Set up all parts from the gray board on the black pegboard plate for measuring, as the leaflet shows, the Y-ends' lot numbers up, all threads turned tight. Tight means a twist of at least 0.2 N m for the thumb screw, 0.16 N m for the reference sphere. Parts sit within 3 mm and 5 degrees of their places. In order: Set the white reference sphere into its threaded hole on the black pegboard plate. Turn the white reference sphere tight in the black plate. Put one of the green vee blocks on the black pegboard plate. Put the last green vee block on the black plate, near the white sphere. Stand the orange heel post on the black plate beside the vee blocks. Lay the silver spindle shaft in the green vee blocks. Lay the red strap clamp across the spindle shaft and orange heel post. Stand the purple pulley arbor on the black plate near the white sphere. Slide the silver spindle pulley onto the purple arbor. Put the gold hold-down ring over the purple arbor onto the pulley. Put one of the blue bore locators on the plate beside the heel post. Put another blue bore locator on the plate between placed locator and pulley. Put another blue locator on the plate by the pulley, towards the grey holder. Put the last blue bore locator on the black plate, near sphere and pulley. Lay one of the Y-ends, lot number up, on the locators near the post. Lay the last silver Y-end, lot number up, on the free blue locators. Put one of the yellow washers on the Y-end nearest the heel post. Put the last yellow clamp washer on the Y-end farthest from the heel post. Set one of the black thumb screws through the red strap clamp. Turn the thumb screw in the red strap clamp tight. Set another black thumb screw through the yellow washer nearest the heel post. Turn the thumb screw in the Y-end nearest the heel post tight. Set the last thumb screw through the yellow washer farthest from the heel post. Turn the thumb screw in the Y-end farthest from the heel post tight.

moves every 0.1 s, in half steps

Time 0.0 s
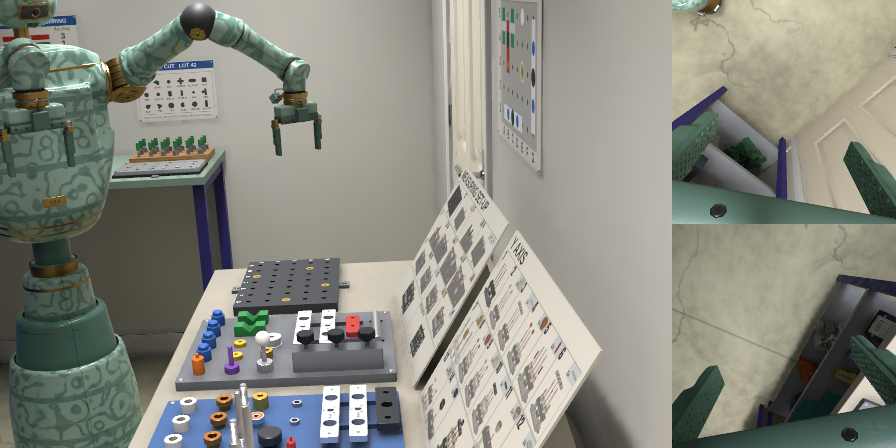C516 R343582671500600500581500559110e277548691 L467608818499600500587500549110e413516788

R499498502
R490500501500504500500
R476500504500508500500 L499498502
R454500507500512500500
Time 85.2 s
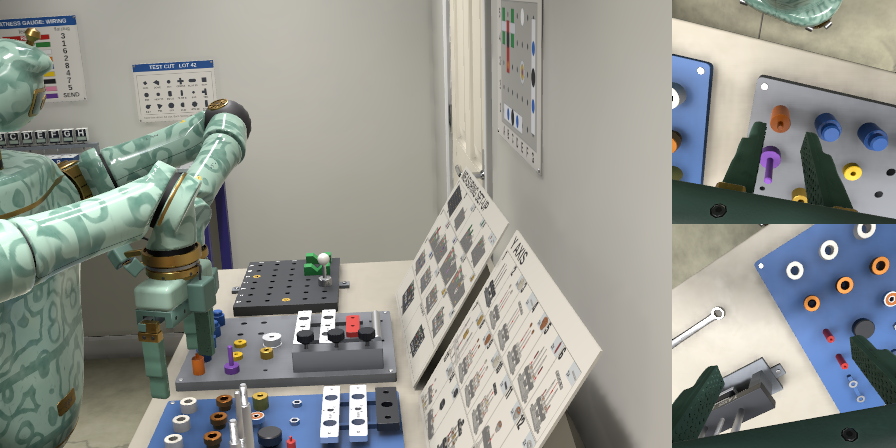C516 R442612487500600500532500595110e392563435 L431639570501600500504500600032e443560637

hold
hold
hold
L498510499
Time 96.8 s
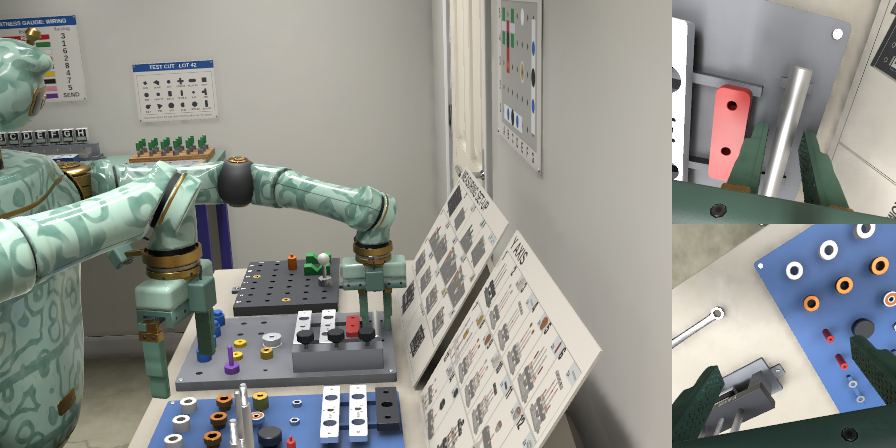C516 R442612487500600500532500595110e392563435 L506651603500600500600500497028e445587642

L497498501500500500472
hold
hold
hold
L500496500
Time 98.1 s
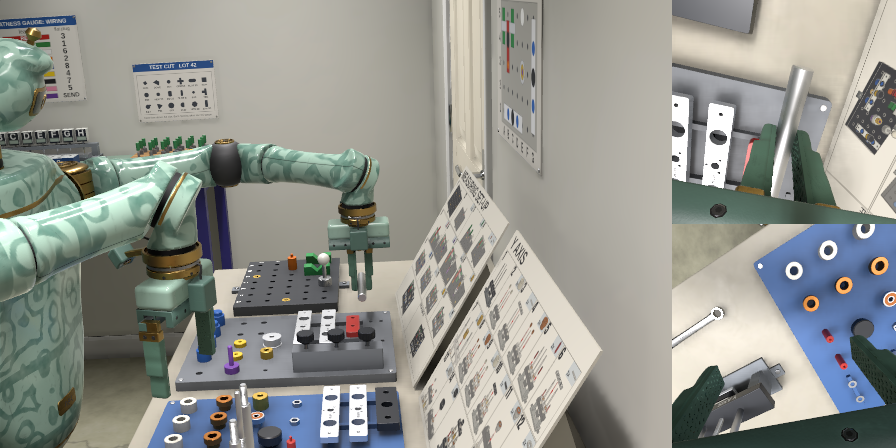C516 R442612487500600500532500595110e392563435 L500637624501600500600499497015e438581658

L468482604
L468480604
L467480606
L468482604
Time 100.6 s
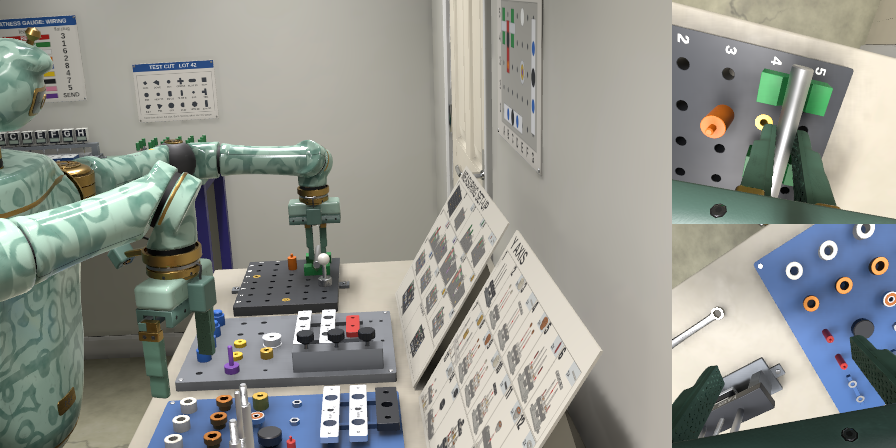C516 R442612487500600500532500595110e392563435 L479645695500600500600500497015e407585688

L498512499
L500506500
L500502500
hold
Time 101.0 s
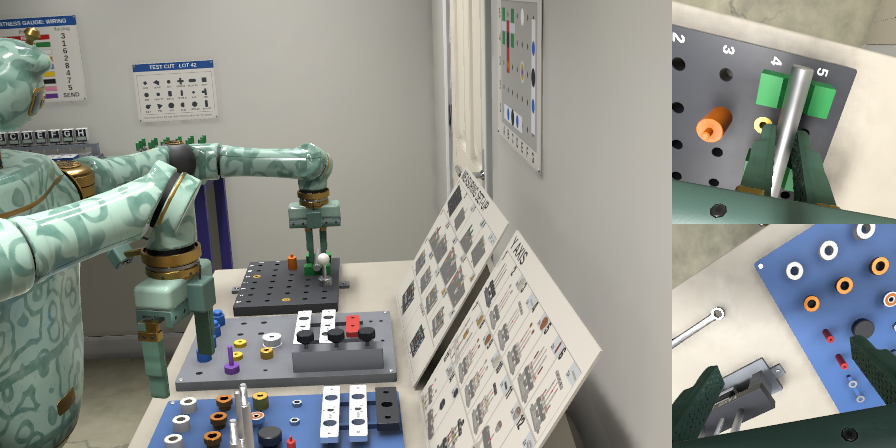C516 R442612487500600500532500595110e392563435 L479646695500600501600500497015e407585688

hold
L500504500500500500513
hold
hold
hold
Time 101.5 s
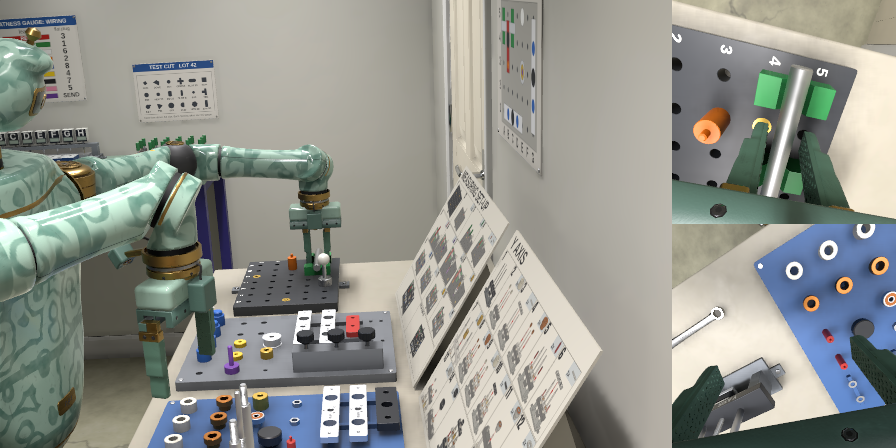C516 R442612487500600500532500595110e392563435 L479647695500600500600500497028e407585688

L498488499
L498472499
L500452500
L499434502
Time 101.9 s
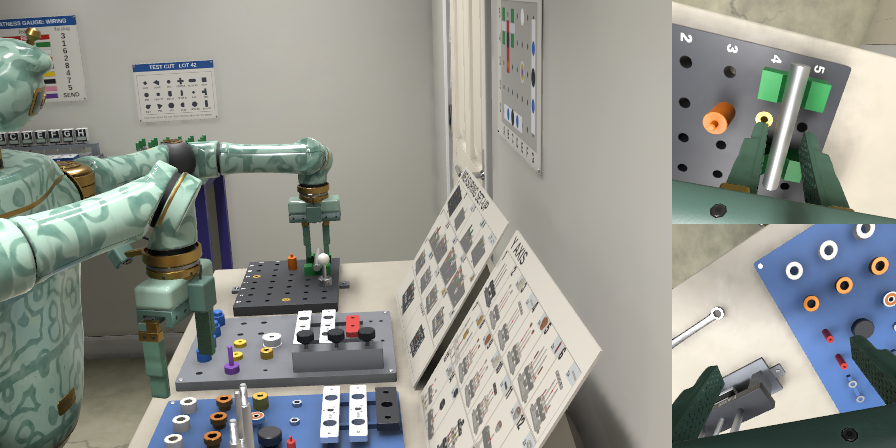C516 R442612487500600500532500595110e392563435 L479642695500600500600500497028e407584688

L501426491500500500506
L504424474
L510442448
L515478418e518486490
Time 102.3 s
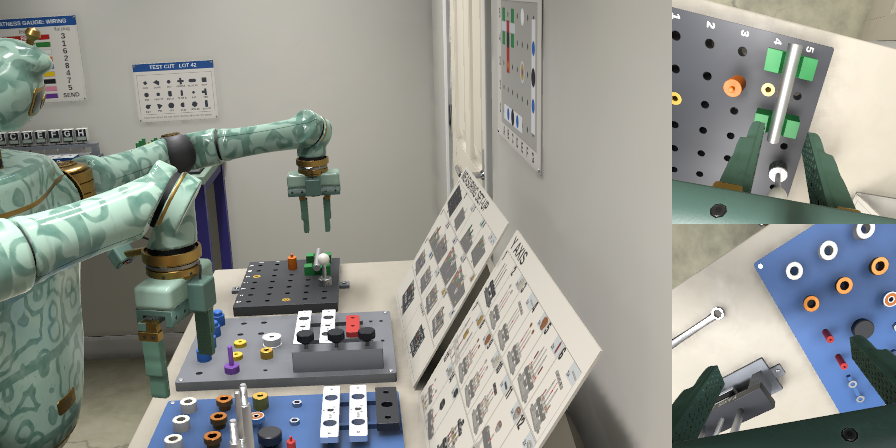C516 R442612487500600500532500595110e392563435 L480627689501600500600499497034e408581688

L518506396e527490486
L520514389
L519516390
L519516390
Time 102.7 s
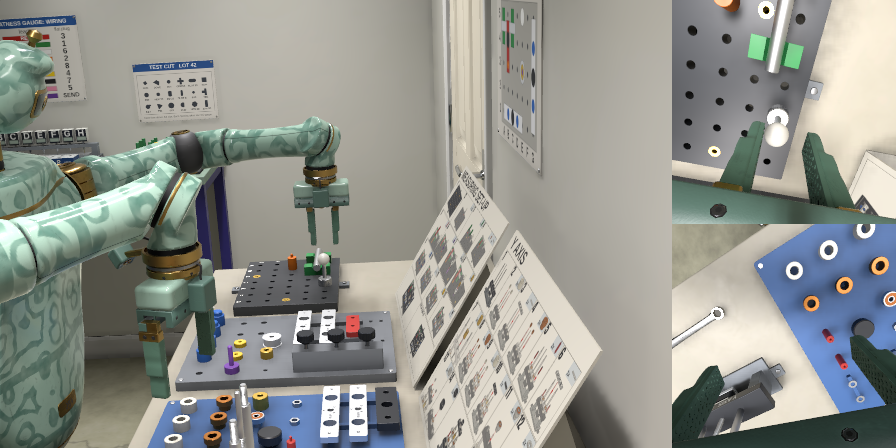C516 R442612487500600500532500595110e392563435 L485629667500600501600500497034e414580684

L519518390
L519516390
L519516390
L521516391
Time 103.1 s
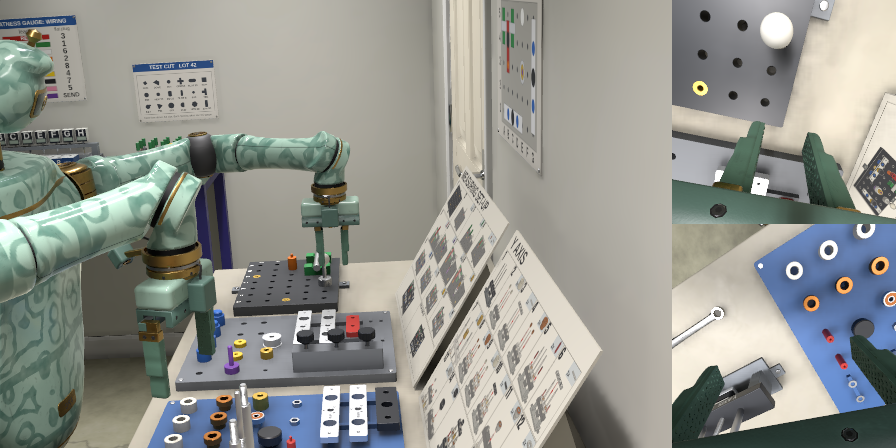C516 R442612487500600500532500595110e392563435 L489633643500600501600500497034e424580676

L521516391
L519516390
L520516393
L519518395
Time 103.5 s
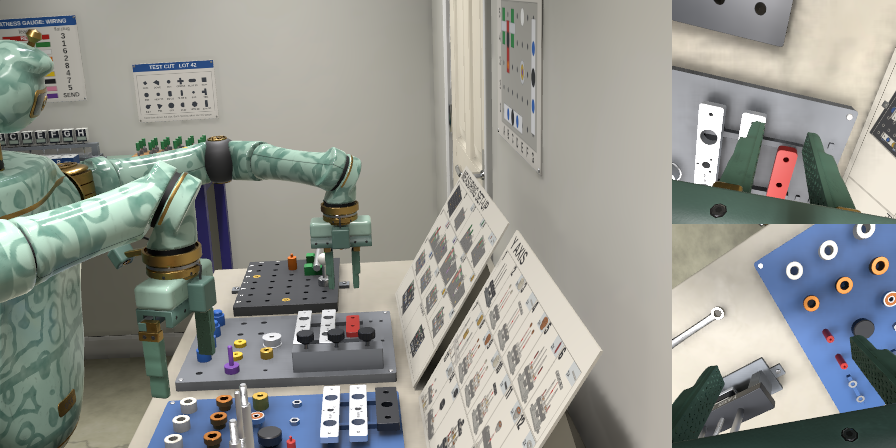C516 R442612487500600500532500595110e392563435 L493637620500600501600500497034e435581663

L516524416
L508532449e521508461
L502528480
L500512496
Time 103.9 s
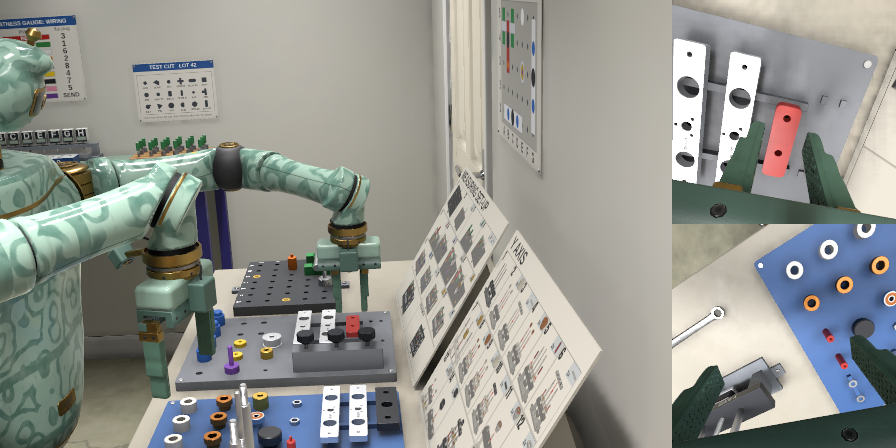C516 R442612487500600500532500595110e392563435 L496643607500600500600500497034e441582654

hold
hold
hold
L499510502
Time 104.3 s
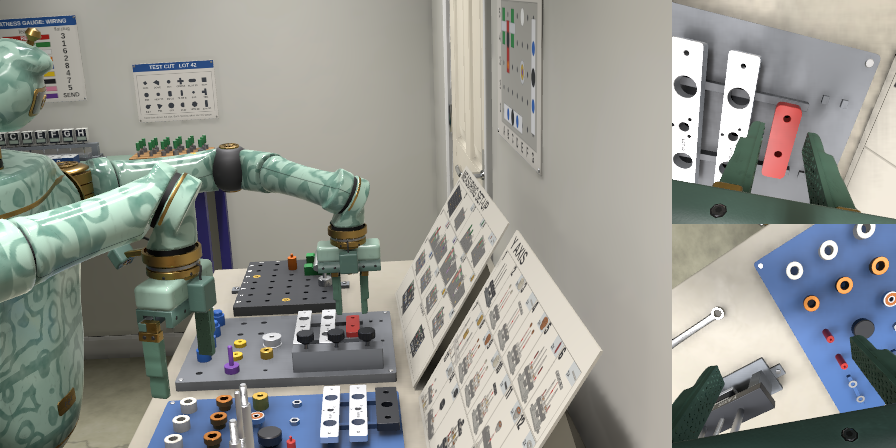C516 R442612487500600500532500595110e392563435 L496643607500600500600500497034e441583654

L500522500
L500528500
L500522500
L499512502
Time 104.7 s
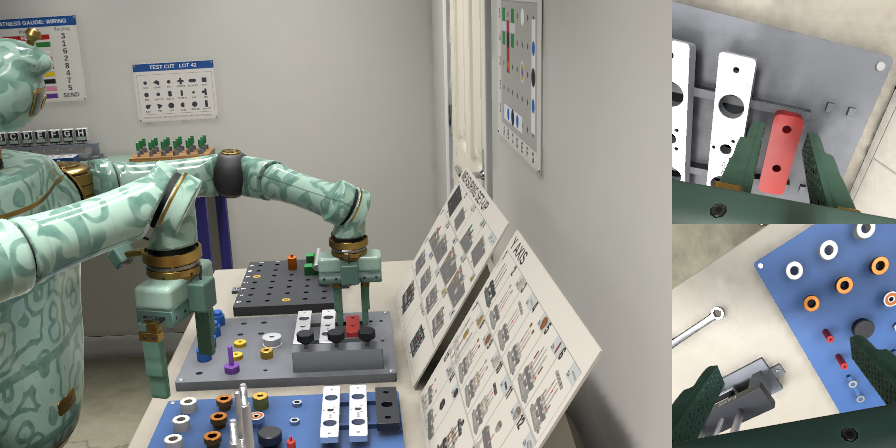C516 R442612487500600500532500595110e392563435 L496648607500600500600500496034e441585653

hold
hold
L498498499500500500466
hold
hold
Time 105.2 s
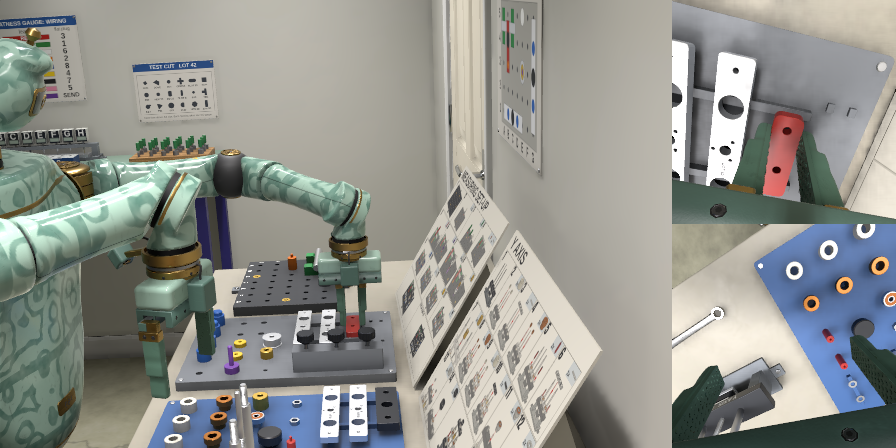C516 R442612487500600500532500595110e392563435 L496649607500600500600500497023e441586653

hold
L500496500
L500484500
L499466502500498500500
L496444511500496500500
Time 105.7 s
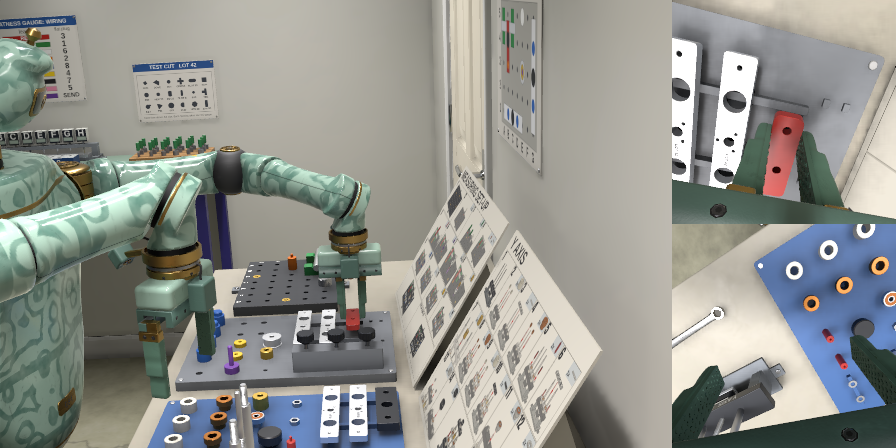C516 R442612487500600500532500595110e392563435 L496645607500600500600500497023e441584654

L490434524500492500500
L483448548500480500500
L476472572499468502500
L473486584499464502500
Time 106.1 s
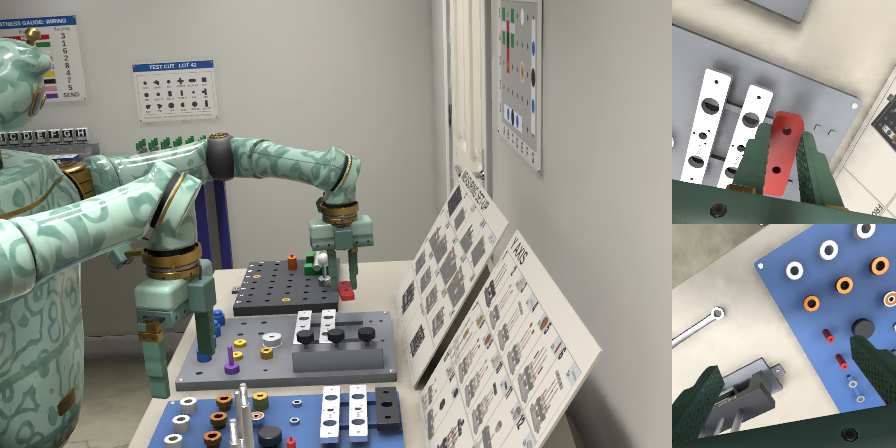C516 R442612487500600500532500595110e392563435 L492635619501600500599500515023e436579662

L472490586500462500500
L471488583502462501500
L471488583502462501500
L473490584499464502500
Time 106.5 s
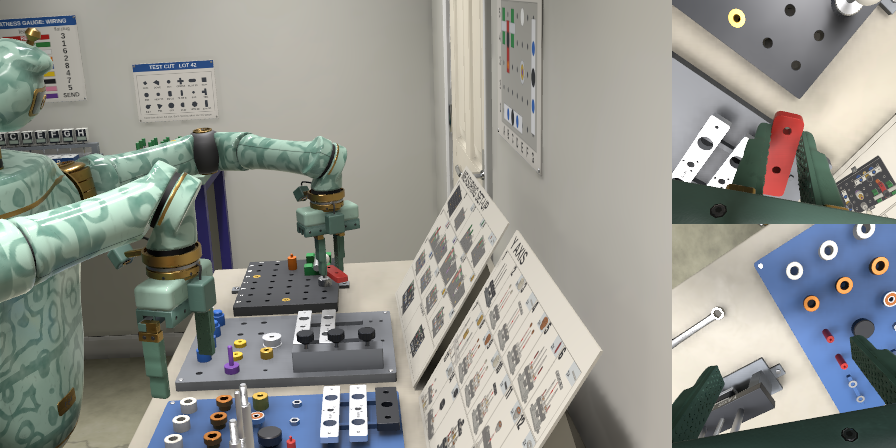C516 R442612487500600500532500595110e392563435 L486633637501600500591499541023e426577674

L472490586499464502500
L470488585502462501500
L471488583502462501500
L472488581500462500500
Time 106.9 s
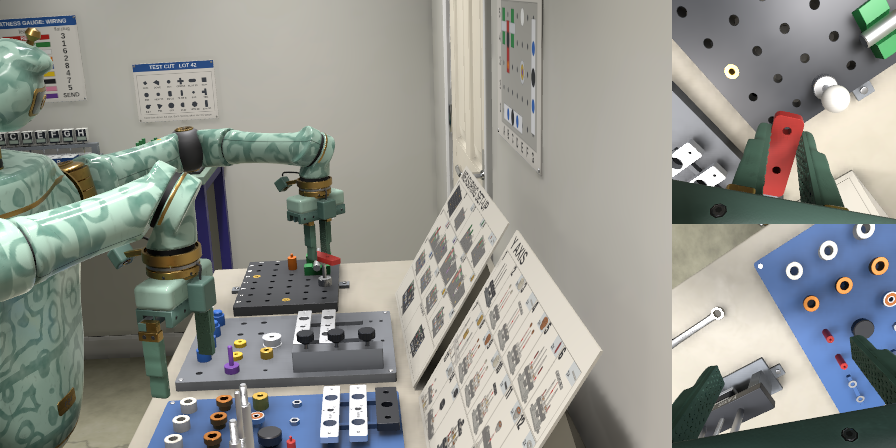C516 R442612487500600500532500595110e392563435 L481631653500600500578500562023e415578683

L473490584500462500500
L473488584500464500500
L473488584502464501500
L473488584502462501500
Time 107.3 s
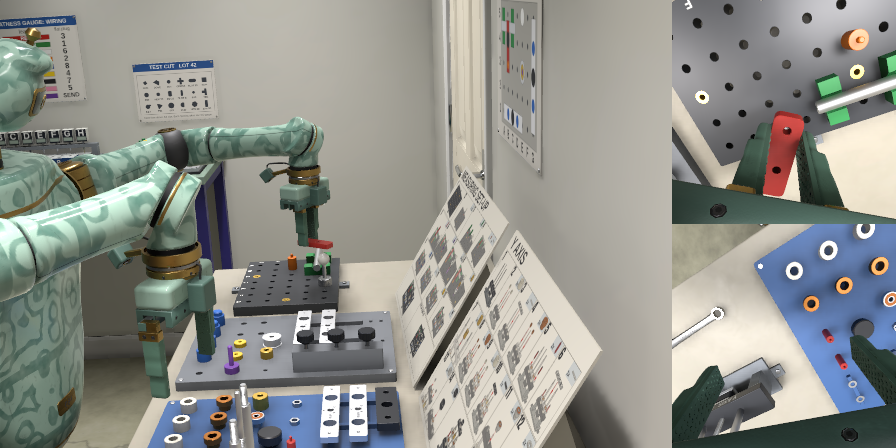C516 R442612487500600500532500595110e392563435 L476629671500600500558500581023e406579689

L471490583502462501500
L472494581500464500500
L473502580500464500500
L479526567500462500500
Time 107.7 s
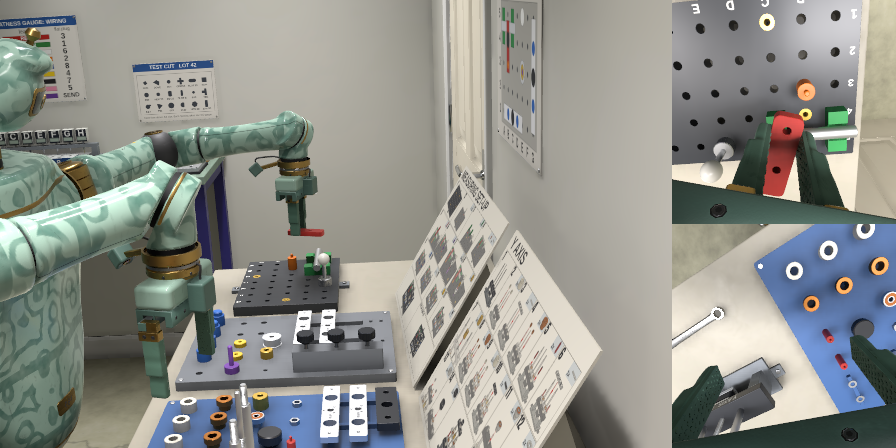C516 R442612487500600500532500595110e392563435 L469628690500600499530501595023e398580692

L484548549503462499500
L491554527503462499500
L495544509500466500500
L497526501500478500500
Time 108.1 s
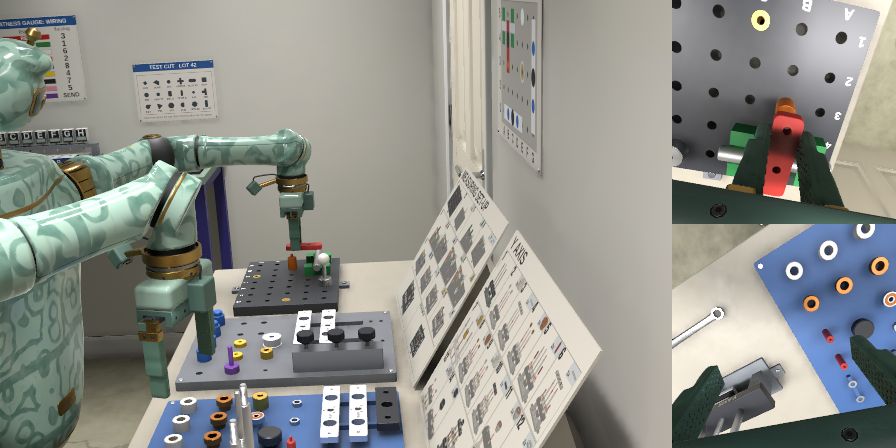C516 R442612487500600500532500595110e392563435 L468639695499600500505500600023e395582693

hold
hold
hold
L498502499
L498506499
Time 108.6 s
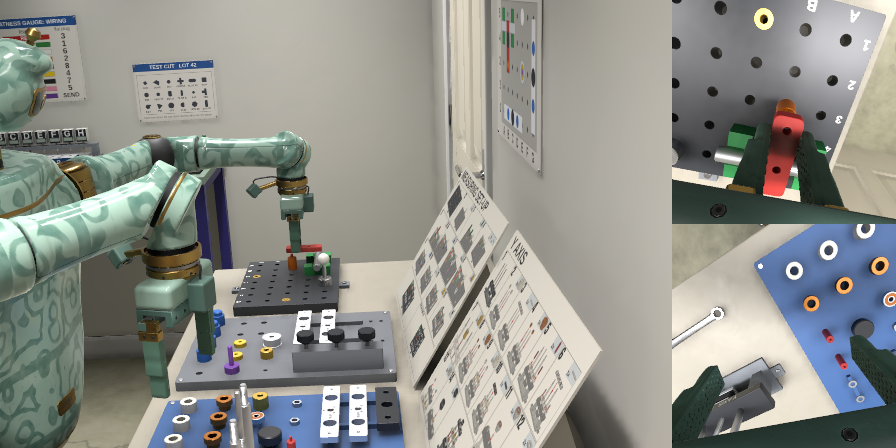C516 R442612487500600500532500595110e392563435 L468639695500600500503500600023e395582693

L498508499
L501504498
L500500500
L499500502
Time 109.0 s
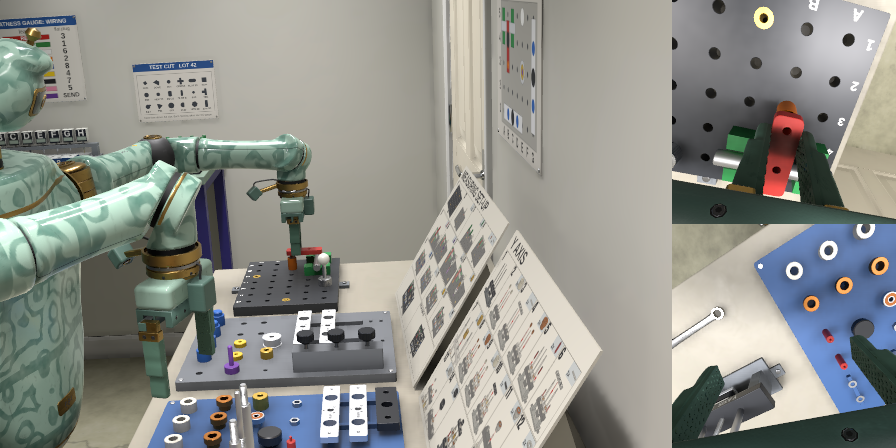C516 R442612487500600500532500595110e392563435 L468641695500600500503500600023e395582693

hold
L497500501
L498502499
L498504499
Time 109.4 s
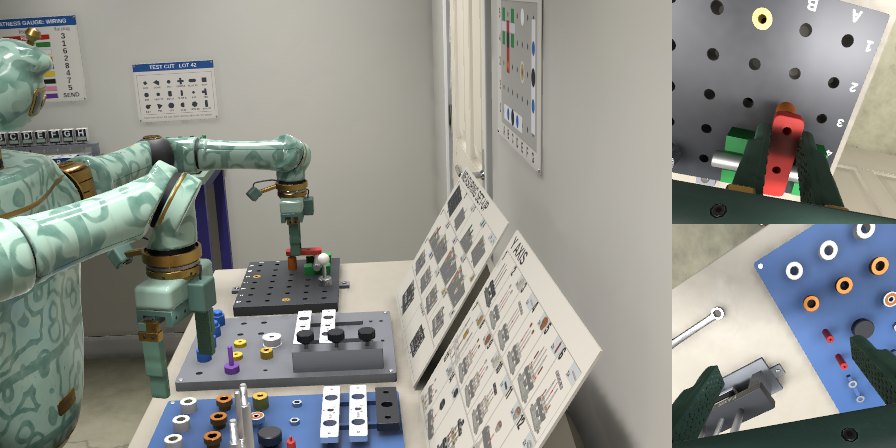C516 R442612487500600500532500595110e392563435 L467641695500600500503500600023e395583693

L500508500
L500510500
L500508500
hold
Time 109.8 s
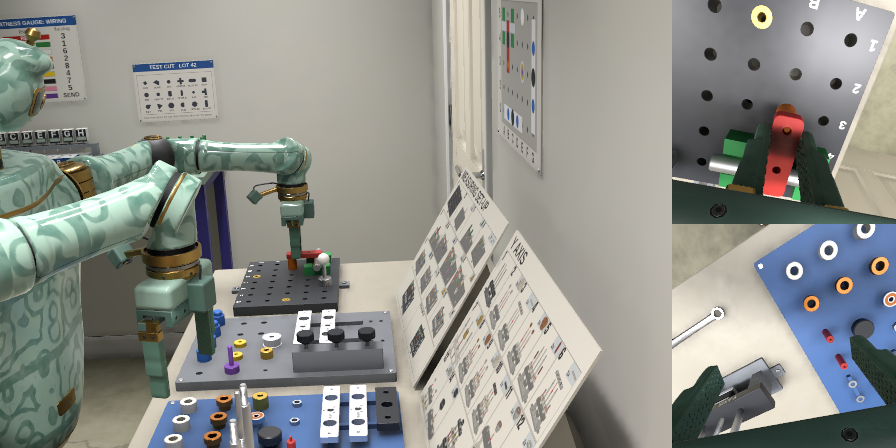C516 R442612487500600500532500595110e392563435 L468643695500600500503500600023e395583693

hold
hold
L498502499500500500511
hold
hold
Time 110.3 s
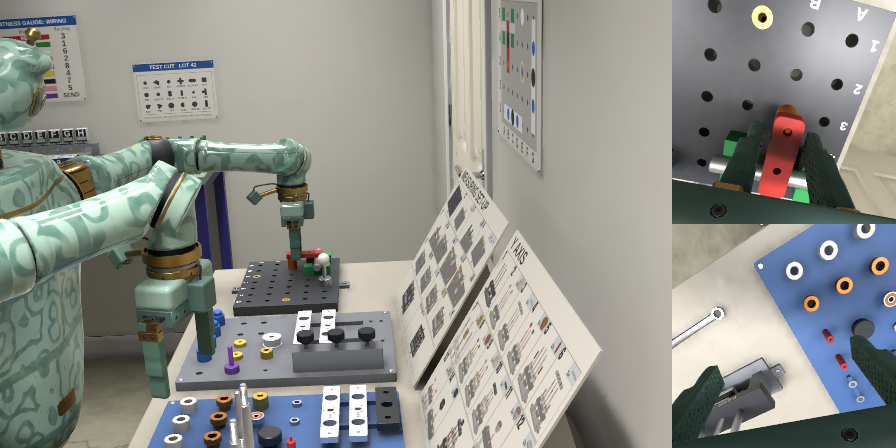C516 R442612487500600500532500595110e392563435 L468643695500600500503500600034e395583693

hold
L500490500
L500474500
L498458492501500498503
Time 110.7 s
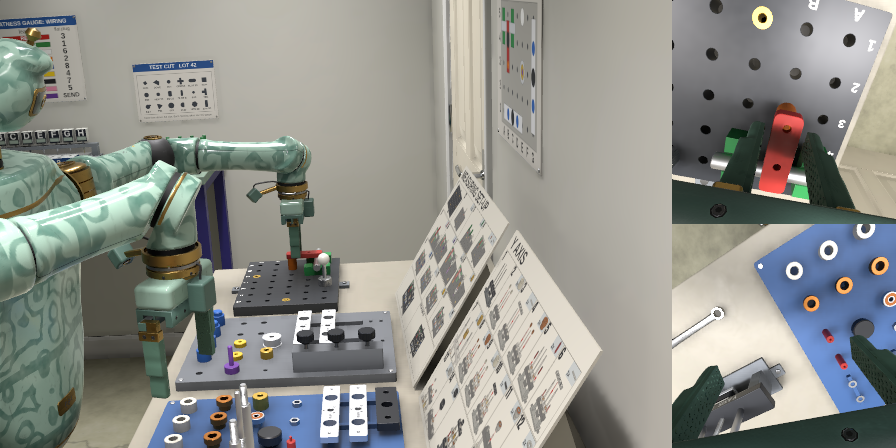C516 R442612487500600500532500595110e392563435 L468642695500600500503500600034e395583693

L495448474
L488456446500500500500
L482478414
L480494394499500502500
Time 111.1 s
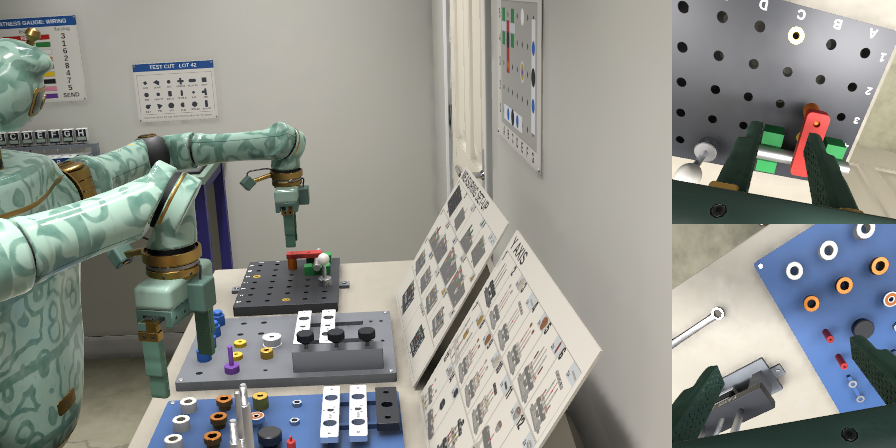C516 R442612487500600500532500595110e392563435 L465633684501600501503499600037e393582694

L480498385
L480500385e519492495
L478500386e526488492
L478498386e531486491
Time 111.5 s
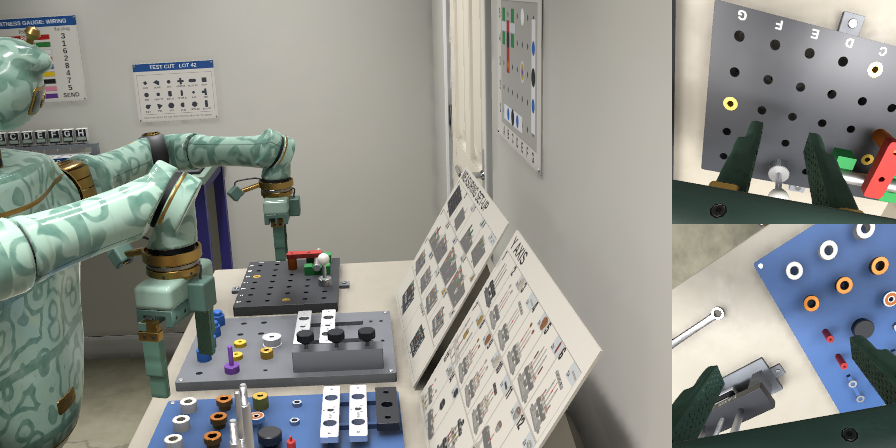C516 R442612487500600500532500595110e392563435 L462633663501600501503499600037e397580693

L478500386e540486484
L480500385
L479498387
L478498386
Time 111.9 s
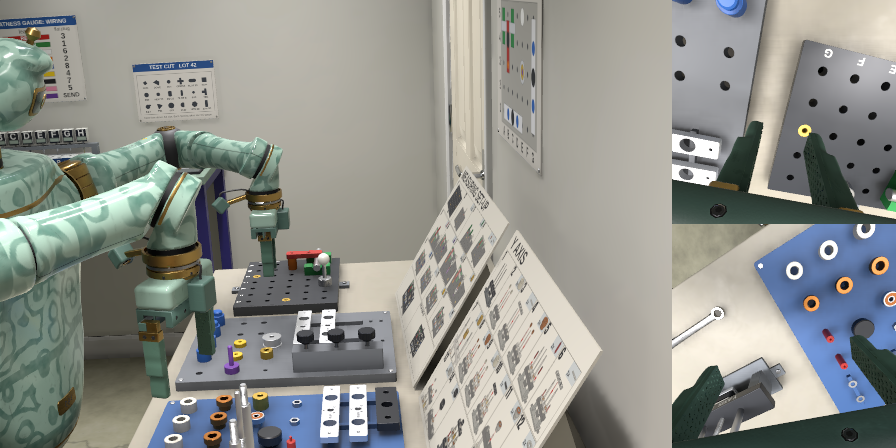C516 R442612487500600500532500595110e392563435 L457632637501600501503499600037e406577688

L478498386
L479500384
L480500385
L480498385
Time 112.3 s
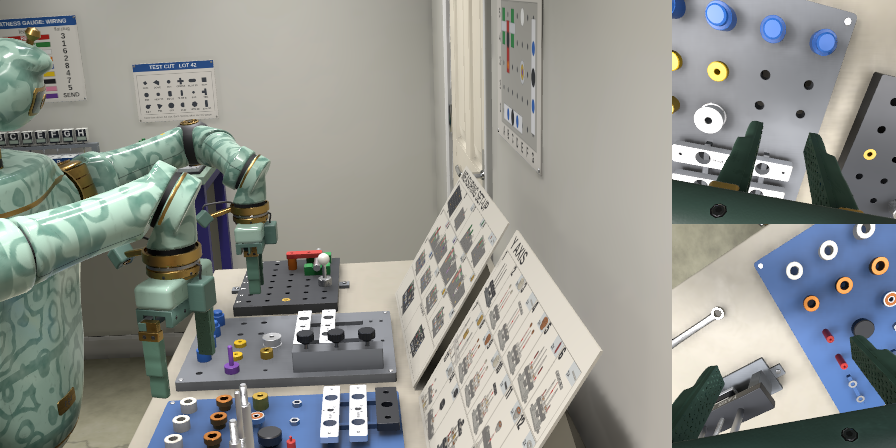C516 R442612487500600500532500595110e392563435 L453632616501600501503499600037e421573678

L478498386e571472421
L478500386
L480500385
L480500385
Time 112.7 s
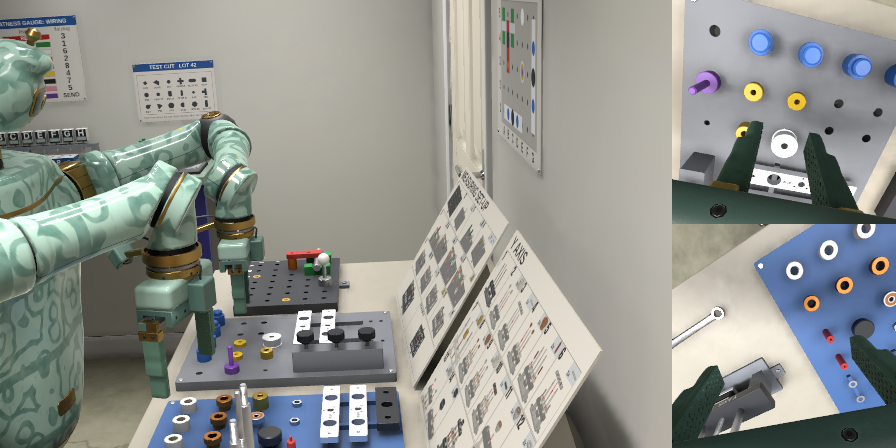C516 R442612487500600500532500595110e392563435 L448632589500600500503500600037e436567659

L479500387
L483510408
L490524443
L495526474
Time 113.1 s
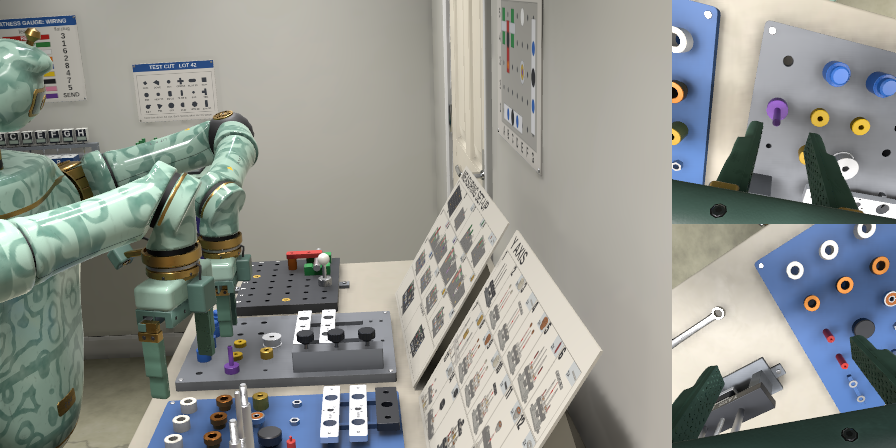C516 R442612487500600500532500595110e392563435 L445634570500600500503500600037e443566641

L498514492
hold
hold
L500516500
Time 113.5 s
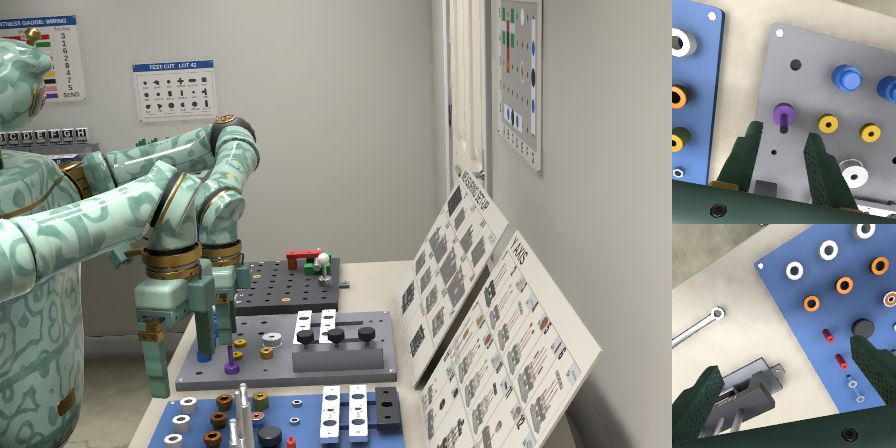C516 R442612487500600500532500595110e392563435 L444636569500600499503501600037e444567640

L500532500
L500548500
L500556500
L497550501
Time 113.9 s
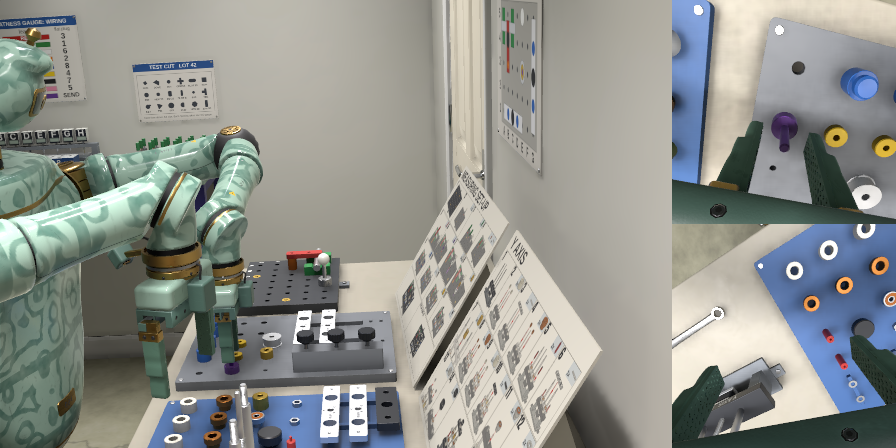C516 R442612487500600500532500595110e392563435 L445646569500600499503501600037e445573640

L497534501
L498516499
L500504500
hold
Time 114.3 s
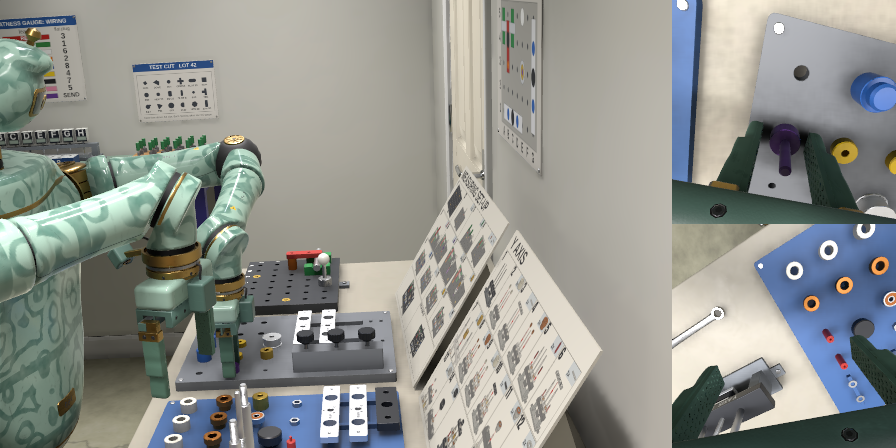C516 R442612487500600500532500595110e392563435 L445650569500600499503501600037e446577639

L499498502500500500463
hold
hold
hold
L498496499
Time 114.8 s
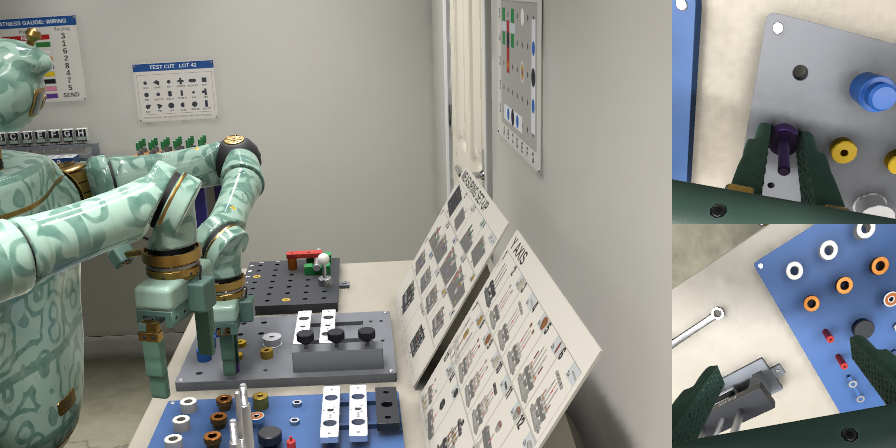C516 R442612487500600500532500595110e392563435 L445650569500600499503501600024e446577639

L500484500
L500468500
L501454503
L500448512
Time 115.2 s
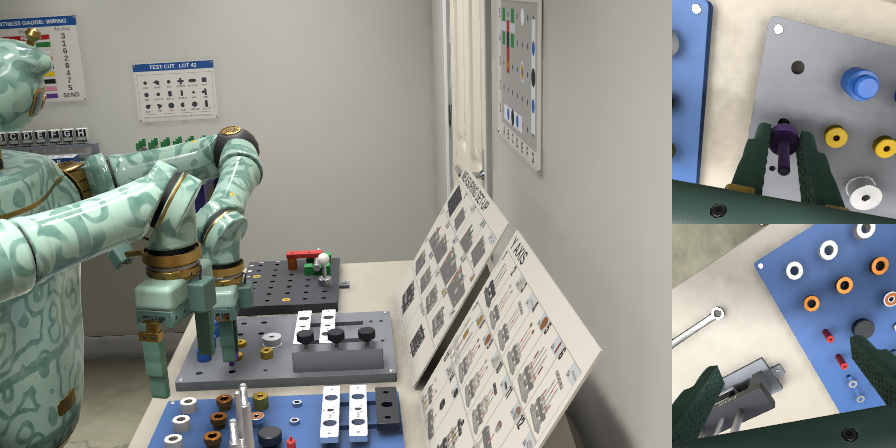C516 R442612487500600500532500595110e392563435 L445643569500600499504501600024e445573640

L508462549
L516482586e467504585
L518496609
L521500613
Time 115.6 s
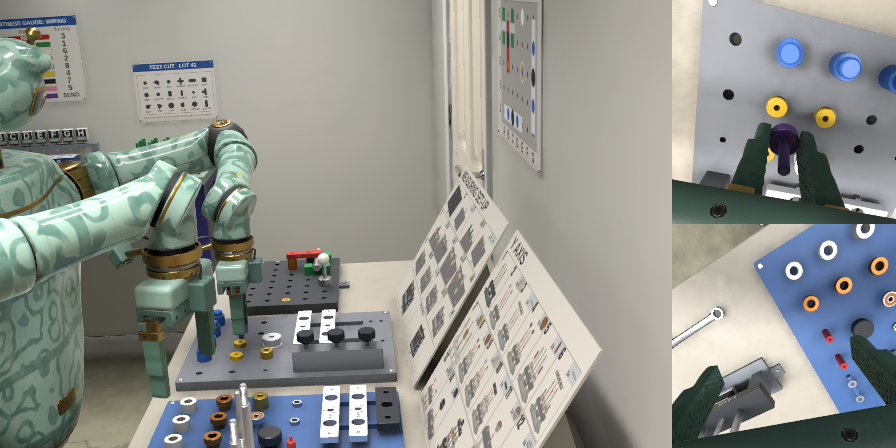C516 R442612487500600500532500595110e392563435 L448639585500600499503501600024e438571656

L521502613
L521502613
L521502613
R499498502 L521500613
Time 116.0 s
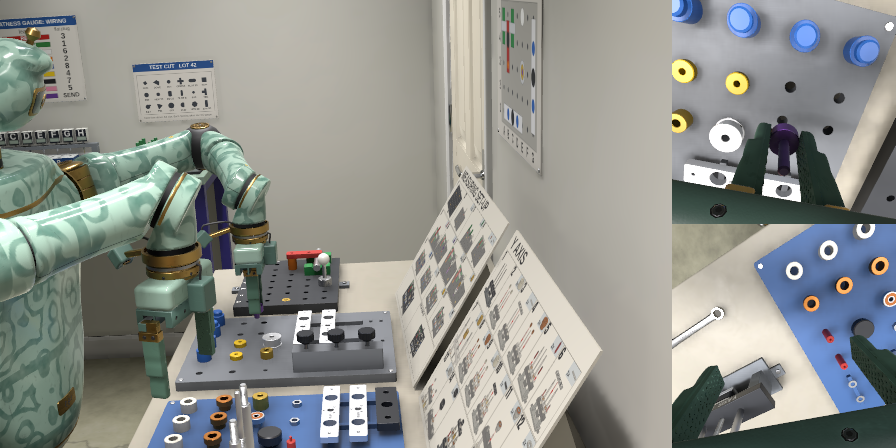C516 R442612487500600500532500595110e392563435 L453640611500600499503501600024e425575675

L521500613
L521502613
L521502613
L521502613
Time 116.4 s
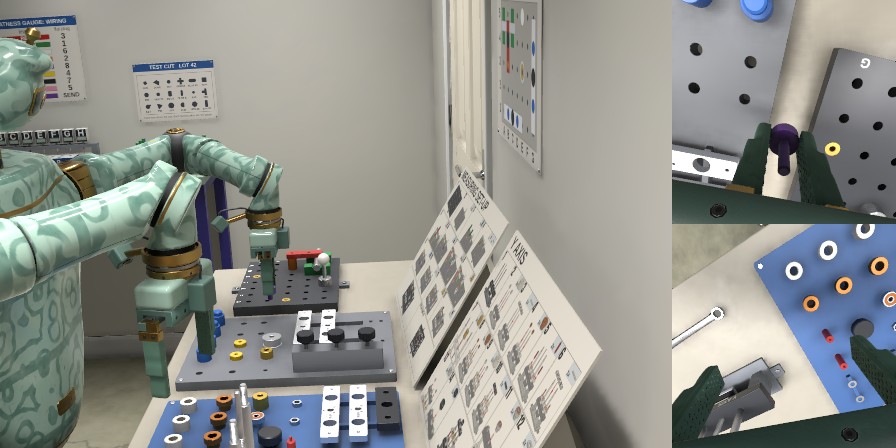C516 R442612487500600500532500595110e392563435 L457640632500600499503501600024e409579687

L521500613
L522500614
L522502611
L520506603
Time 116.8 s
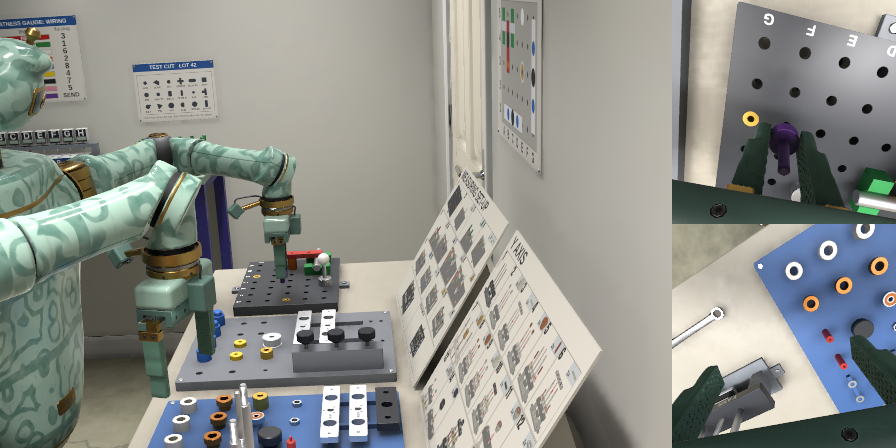C516 R442612487500600500532500595110e392563435 L462640659500600500503501600024e399581692

L513520571
L510528538
L504522516
hold
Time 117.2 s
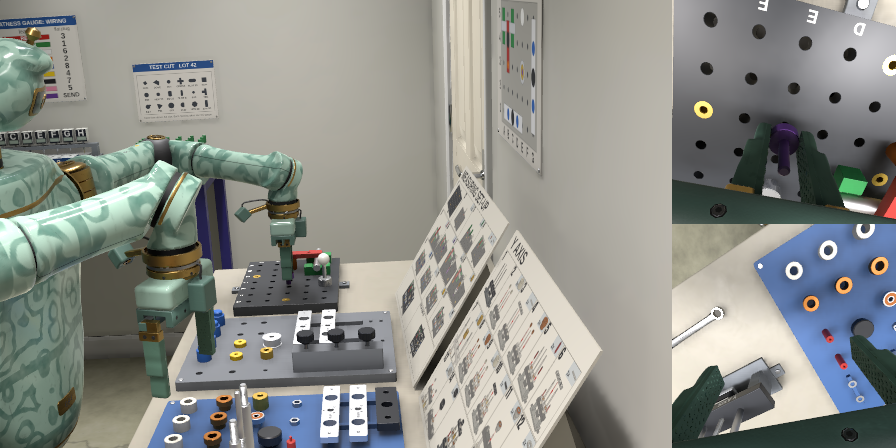C516 R442612487500600500532500595110e392563435 L464645667500600500503500600024e397583693

hold
hold
L499502497
L499506497
